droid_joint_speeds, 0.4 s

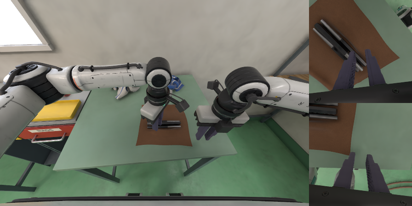R joints 81 54 -79 133 -92 96 80, 326 -195 919, 0 0 -100, -3 -100 0, 25. L joints 86 13 -86 103 86 -94 -32, 379 -12 915, 1 -1 -100, -85 53 -1, 22. Torso joints 349. Base. Head 0 48. Camera 148 0 1316, 67 0 -74, 0 -100 0

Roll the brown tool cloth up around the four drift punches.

[-0.05, -0.16, -0.05, 0.04, -0.09, -0.02, 0.19, 0.81, -0.03, 0.23, 0.00, 0.39, 0.00, 0.00, -0.55, 0.83, 0.001, 0.000, 0.000, 0.000, 0.00, 0.00]
